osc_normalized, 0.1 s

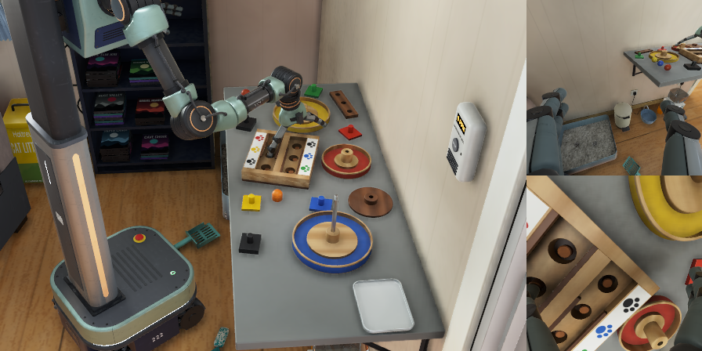R 464 -419 35, 20 -2 -98, 98 -7 21, 126, tips 0 -102 125, 12 99 131, -12 100 130. L 516 336 138, 61 -72 -34, -78 -62 -8, 126, tips 0 75 145, 12 -74 147, -12 -74 147. Base. Camera -654 -1602 1213, 50 60 -63, 77 -64 0

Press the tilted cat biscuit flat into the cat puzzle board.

[0.000, -0.001, 0.019, 0.003, -0.001, 0.009, -1.00, 0.000, 0.000, 0.000, 0.000, 0.000, 0.000, 0.000, 0.000, 0.000, 0.000, 0.000, 0.000, 0.000, 0.000, 0.000, -1.00, 0.000, 0.000, 0.000, 0.000, 0.000, 0.000, 0.000, 0.000, 0.000, 0.000, 0.000, 0.000]
